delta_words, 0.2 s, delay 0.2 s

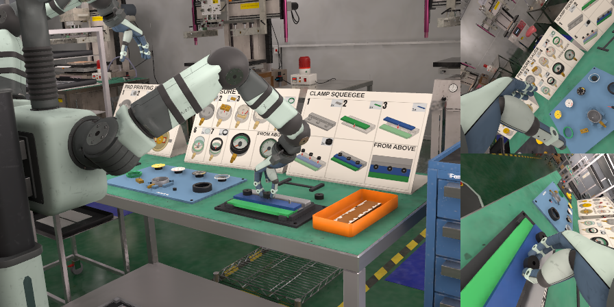R 72 448 1362, 0 100 0, -70 0 71, 19, tips 11 22 104, 20 53 105, 6 55 105, -9 37 47. L -288 79 1607, 0 100 0, -64 0 -77, 81, tips 13 10 103, 18 -89 104, 3 -89 105, -11 -90 102. Base. Camera 1298, -1 24 97, 100 6 0

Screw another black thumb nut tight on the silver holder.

R left 1 down 2 away 2 cw 54 close 15t504510498i499496499m499495498r500500500 L right 0 tipaway 0 B500500500
